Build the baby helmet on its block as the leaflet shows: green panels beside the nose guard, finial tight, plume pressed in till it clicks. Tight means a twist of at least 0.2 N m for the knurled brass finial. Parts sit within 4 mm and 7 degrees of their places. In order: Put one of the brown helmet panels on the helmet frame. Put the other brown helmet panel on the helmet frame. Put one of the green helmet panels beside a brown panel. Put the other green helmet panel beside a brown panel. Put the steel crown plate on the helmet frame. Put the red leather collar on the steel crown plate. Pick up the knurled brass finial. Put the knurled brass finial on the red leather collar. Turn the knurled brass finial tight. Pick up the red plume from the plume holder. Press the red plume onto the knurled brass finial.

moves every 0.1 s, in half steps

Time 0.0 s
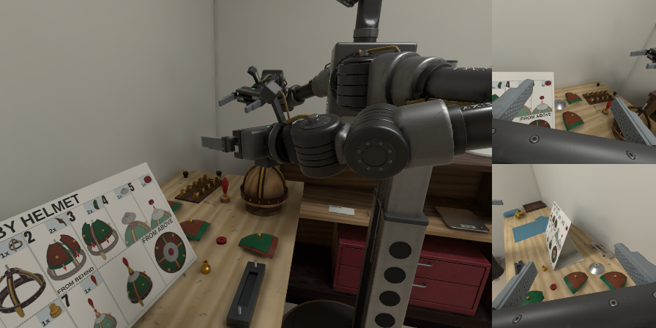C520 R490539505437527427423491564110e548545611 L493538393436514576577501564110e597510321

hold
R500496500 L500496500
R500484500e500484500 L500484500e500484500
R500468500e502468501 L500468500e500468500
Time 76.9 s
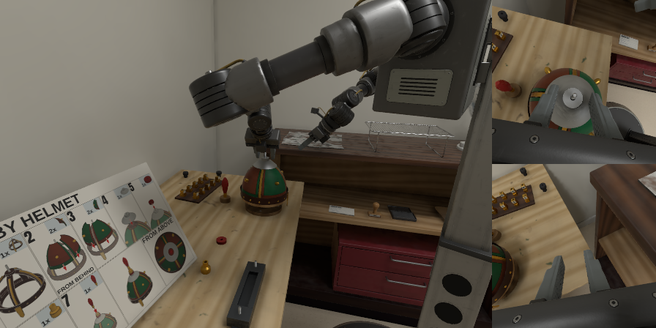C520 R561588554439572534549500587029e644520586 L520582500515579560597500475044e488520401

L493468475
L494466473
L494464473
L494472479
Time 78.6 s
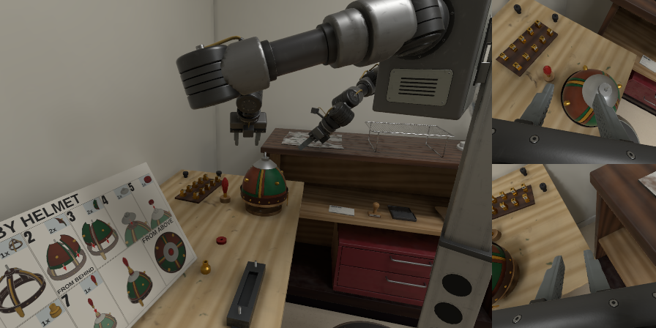C520 R561588554439572534549500587029e644520586 L501568489495579562600500508056e485510388

L454540444500460500500
L458548439500460500500
L464556435500460500500
L467564431500460500500e523522451
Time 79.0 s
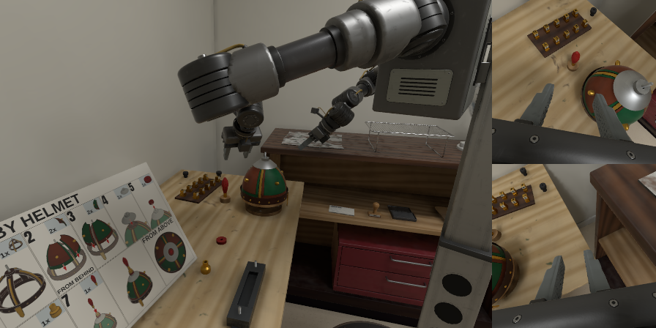C520 R561588554439572534549500587029e644520586 L492577477478579558593500536056e488514377

L472572429500460500500
L474576427500460500500
L478582427500460500500
L482582428499460502500
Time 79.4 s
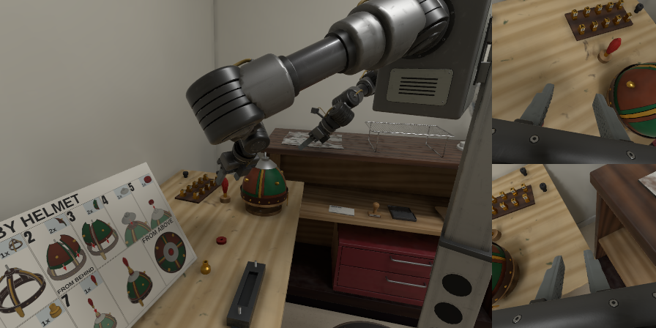C520 R561588554439572534549500587029e644520586 L487593462463579549580499561056e494520367

L488584429499462502500
L493580435500464500500
L495576442500468500500
L500568452499472502500
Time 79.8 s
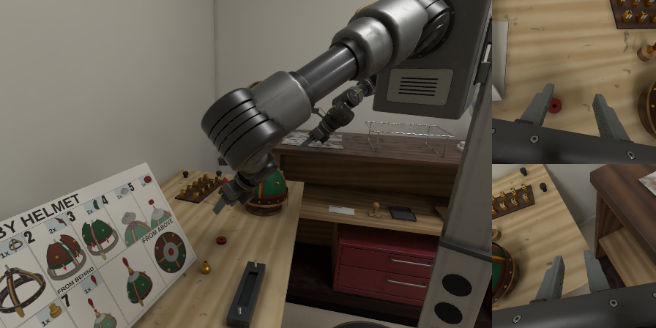C520 R561588554439572534549500587029e644520586 L485608450453579539564500577056e501528361

L503560461499476502500
L507552469500478500500
L507540477500486500500
L507534483
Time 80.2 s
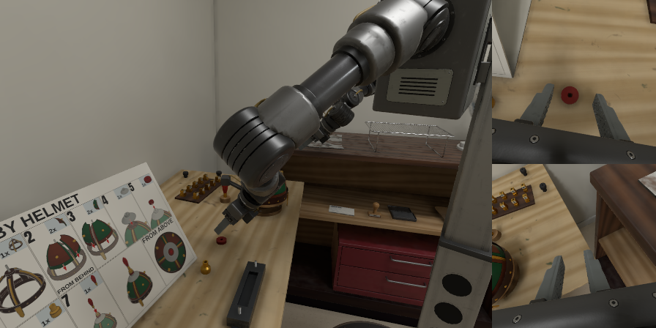C520 R561588554439572534549500587029e644520586 L486620442447579530549500587056e505535361

L505520491
hold
hold
L494514505
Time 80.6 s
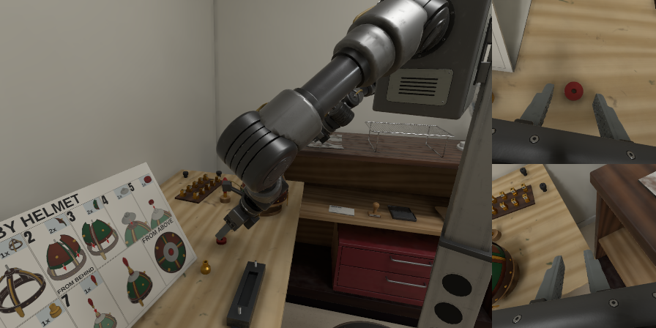C520 R561588554439572534549500587029e644520586 L486623440447579530549500587056e506536361

L486528510502498501500
L484534512e499516525
L486530510
L489522507
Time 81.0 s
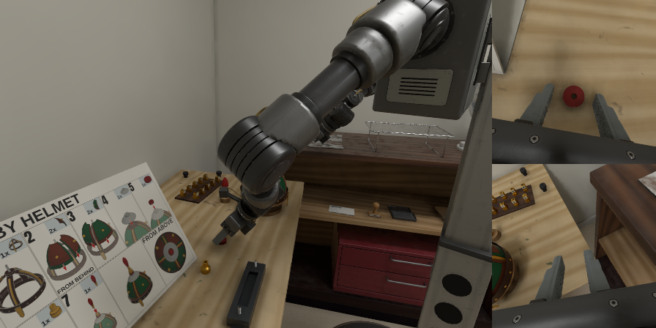C520 R561589554439572534549500587029e644520586 L483629442446579530548500588056e506539365

L494516506
hold
L498502499
hold
L500500500500500500463
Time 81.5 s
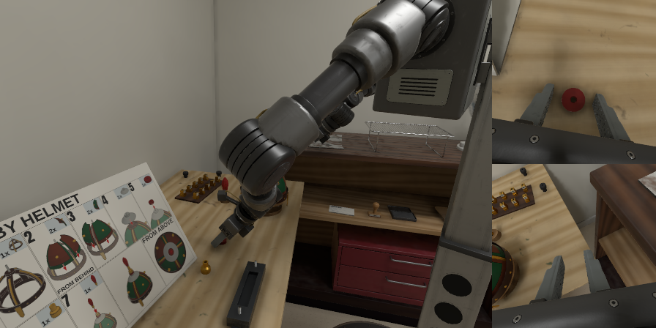C520 R561588554439572534549500587029e644520586 L482631443446579530548500587056e506540366

hold
hold
hold
hold
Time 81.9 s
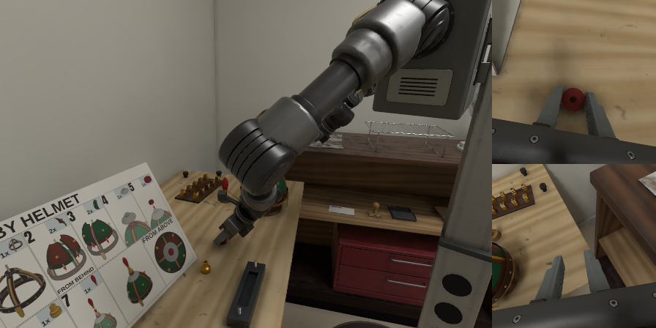C520 R561588554439572534549500587029e644520586 L483631443446579530548500587031e506540367

hold
L500494500
L500484500
L498472499
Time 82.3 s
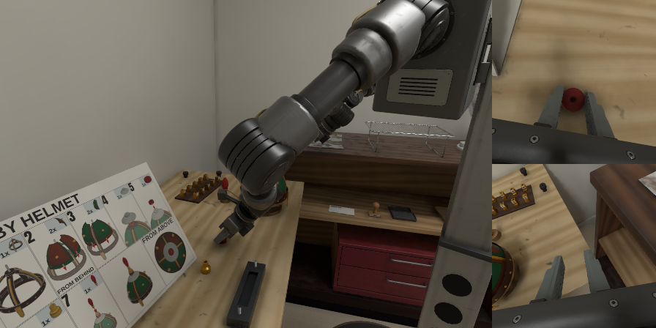C520 R561588554439572534549500587029e644520586 L483630443446579530548500587030e506539366

L498460499
L500454500
L502452501
L500462500
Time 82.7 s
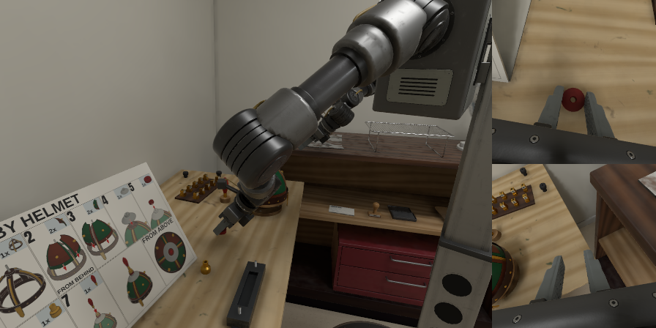C520 R561588554439572534549500587029e644520586 L483621443446579530548500587030e504535363

L500480500
hold
hold
L491486510500502500500
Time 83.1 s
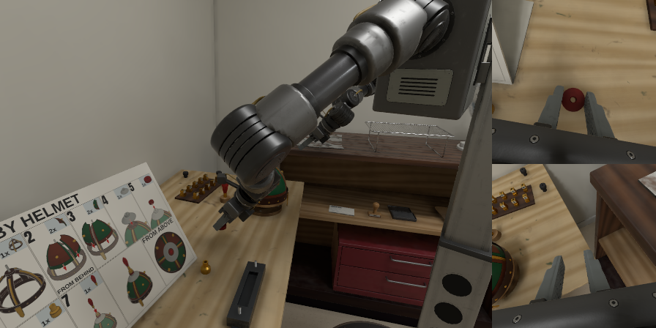C520 R561588554439572534549500587029e644520586 L482619443446579530548500587030e504533362

L483466522500506500500
L479448533500510500500
L483438543500514500500
L489426551500518500500
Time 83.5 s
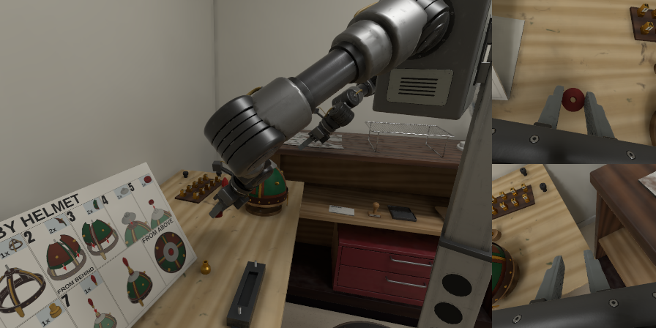C520 R561588554439572534549500587029e644520586 L479611448448579533553500585030e500529363

L496414561500522500500
L507412565500524500500
L519412567500524500500
L531416568498526499500e465470560
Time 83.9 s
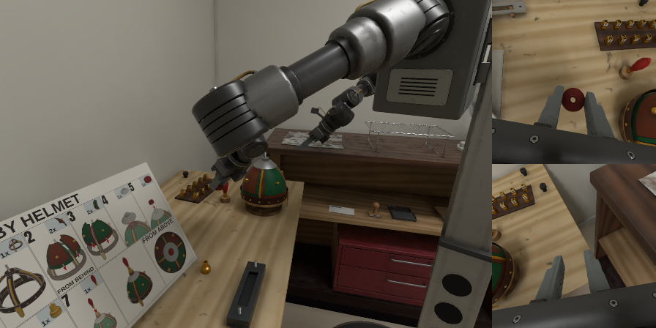C520 R561588554439572534549500587029e644520586 L479594460453578541565500576030e495524369

L542420569498526499500e464468571
L549426567498526499500
L559430566500526500500
L566436566500528500500
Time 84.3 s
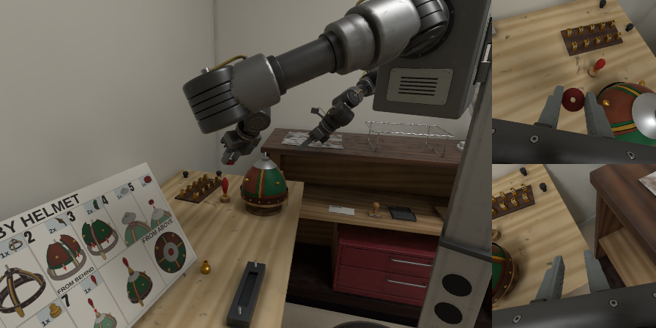C520 R561589554439572534549500587029e644520586 L488578474461578548578500563030e488518384

L574442565498530499500
L578454559498530499500e481462590
L578468553498528499500e484460581
L575486544500526500500e495480563
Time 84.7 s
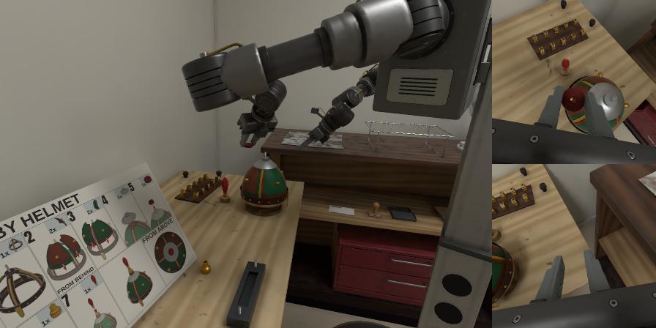C520 R561589554439572534549500587029e644520586 L505567488473579555590501543030e485511401

L571500534500524500500
L562514523501522498500
L552522514501518498500
L539528508500512500500
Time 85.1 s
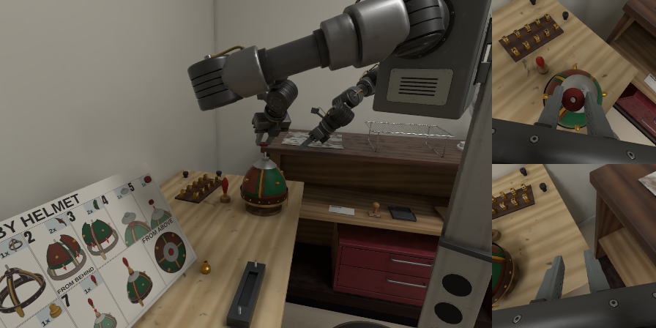C520 R561588554439572534549500587029e644520586 L517568493482579559596500529030e486514409

L529526502
L515516500
hold
hold
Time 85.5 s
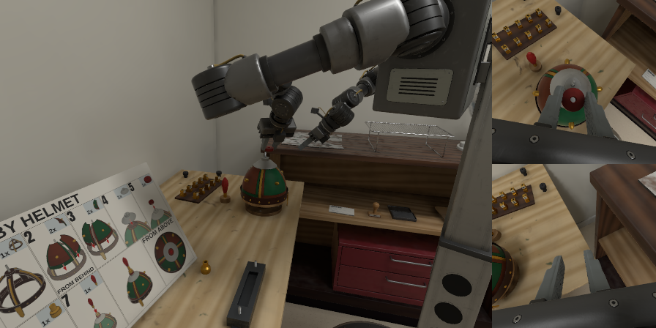C520 R561588554439572534549500587029e644520586 L521572494483579559596501527030e488518410

hold
L495500515
L491500531501500498500
L489502536
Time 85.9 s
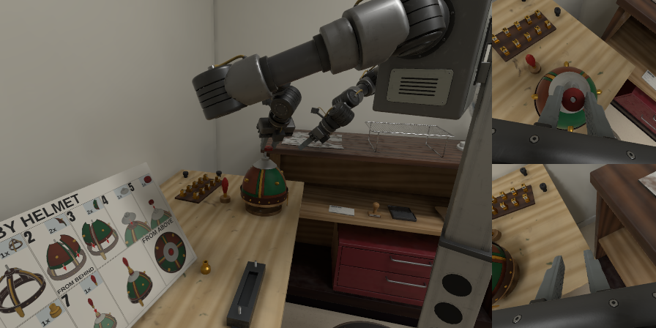C520 R561588554439572534549500587029e644520586 L521572497484579559596500527030e488518411

L491506531
L494510519
L497514510
L499512502
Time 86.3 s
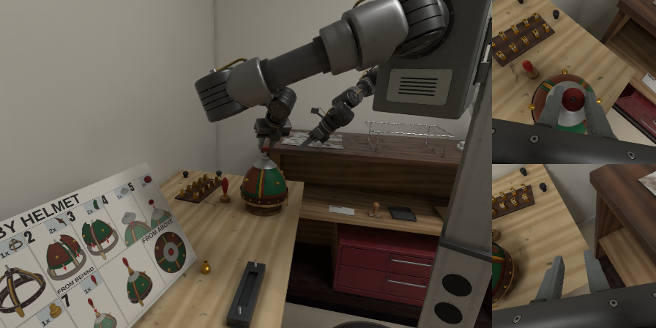C520 R561589554439572534549500587029e644520586 L519574501484579559596500527030e489520413

L500508500
L500506500
L500506500
L500506500
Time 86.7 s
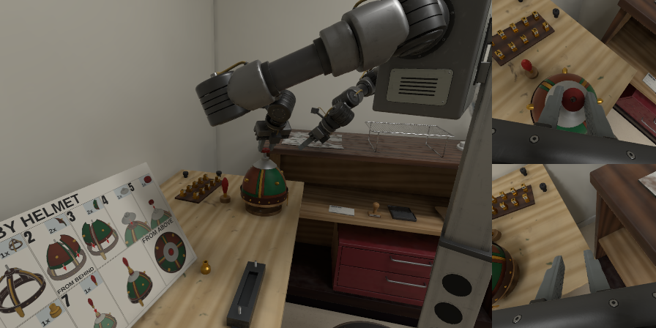C520 R561588554439572534549500587029e644520586 L519576501484579559596500527030e489522412

L500506500
L500506500
L500508500
L500512500
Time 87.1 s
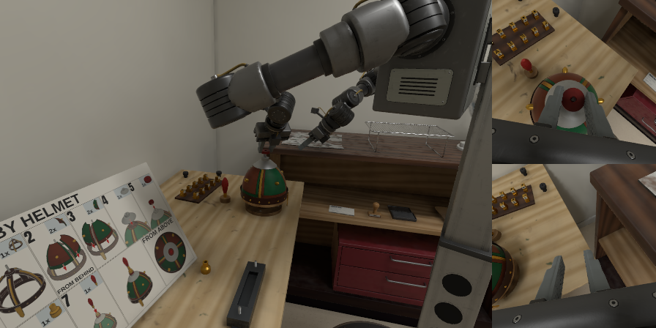C520 R561588554439572534549500587029e644520586 L519577501484579559596500527030e490523411

L500514500
L501514498
L501512498
L502512499
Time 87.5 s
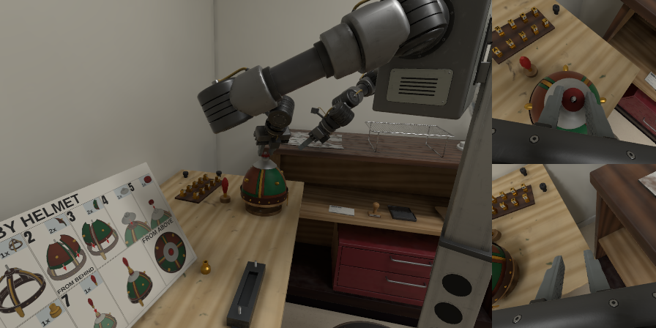C520 R561588554439572534549500587029e644520586 L519580501484579559596500527030e491525410

L502508501
L500504500
hold
hold
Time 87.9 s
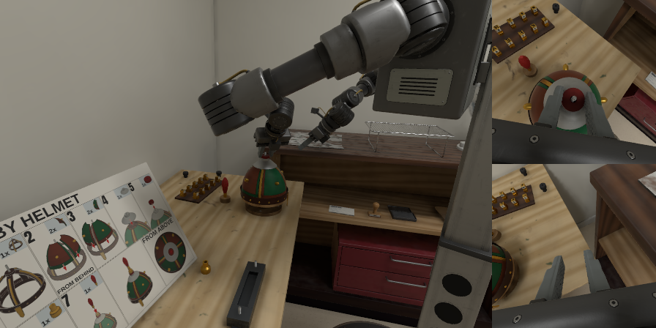C520 R561588554439572534549500587029e644520586 L519581501484579559596500527030e491526409

hold
L500500500500498500518
hold
hold
hold
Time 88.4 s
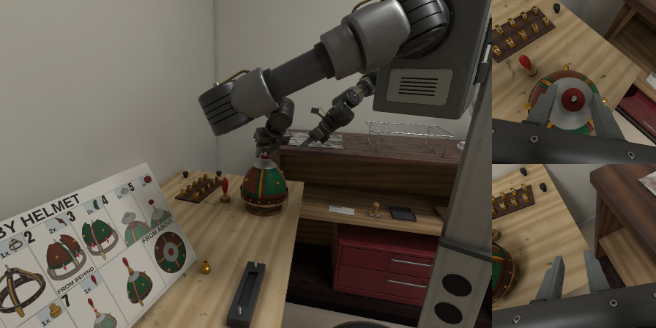C520 R561588554439572534549500587029e644520586 L519581501483579559596500527047e491526409

hold
hold
L501494496
L503486489
L506476481
